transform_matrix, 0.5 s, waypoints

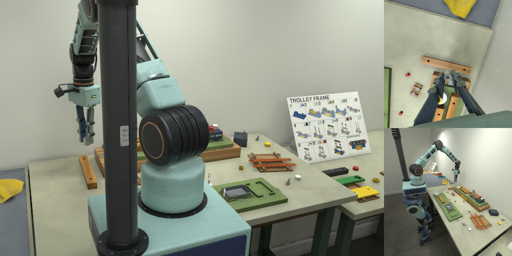R 601 83 137, 1 0 -100, 89 46 1, 21. Base. Camera -619 267 627, 85 -40 -35, -41 -91 4
matrix: -0.464 0.886 0.013 0.601 0.886 0.464 0.004 0.083 -0.003 0.014 -1.000 0.137; gripper: 0.021
base: 0.000 0.000 0.000

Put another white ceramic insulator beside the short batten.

matrix: -0.302 0.953 0.002 0.453 0.953 0.302 -0.003 -0.045 -0.004 0.000 -1.000 0.149; gripper: 0.011
